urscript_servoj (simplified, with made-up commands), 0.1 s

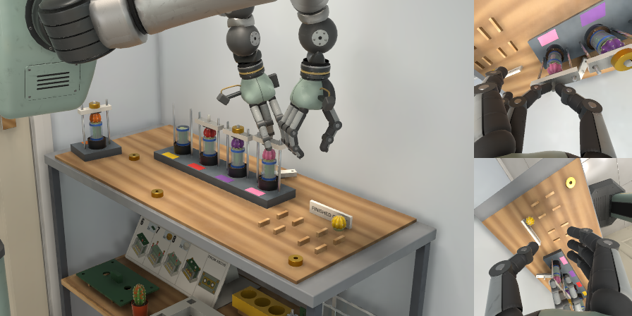R joints 110 32 -119 95 -71 16 -18, 558 -207 1058, -3 0 -100, -98 20 3, 47, tips 0 -33 145, 23 31 147, 0 32 147, -23 31 147. L joints 93 16 -102 88 -69 -9 55, 600 15 1015, 25 -9 -96, 29 96 -2, 3, tips 0 12 145, 23 -78 144, 0 -9 146, -23 -77 145. Torso joints 849. Base. Camera -301 -1345 1578, 48 80 -36, 86 -51 1
right: servoj([1.9113, 0.5671, -2.0818, 1.6499, -1.2384, 0.2831, -0.3137])
right: rq_move(159)
right: set_thumb([0.000, -0.033, 0.145])
right: set_index([0.023, 0.031, 0.147])
right: set_middle([0.000, 0.032, 0.147])
right: set_ring([-0.023, 0.031, 0.147])
left: servoj([1.6168, 0.2738, -1.7851, 1.5359, -1.2003, -0.1646, 0.9560])
left: rq_move(249)
left: set_thumb([0.000, 0.012, 0.145])
left: set_index([0.023, -0.078, 0.144])
left: set_middle([0.000, -0.009, 0.146])
left: set_ring([-0.023, -0.077, 0.145])
set_torso([0.849])
set_base([0.000, 0.000, 0.0000])

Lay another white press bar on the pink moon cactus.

right: rq_move(160)
right: set_middle([0.000, 0.031, 0.146])
left: servoj([1.6068, 0.2731, -1.7898, 1.5311, -1.1916, -0.1725, 0.9507])
left: rq_move(255)
left: set_thumb([0.000, 0.005, 0.143])
left: set_index([0.023, -0.079, 0.144])
left: set_middle([0.000, 0.001, 0.143])
set_base([0.000, 0.000, 0.0002])
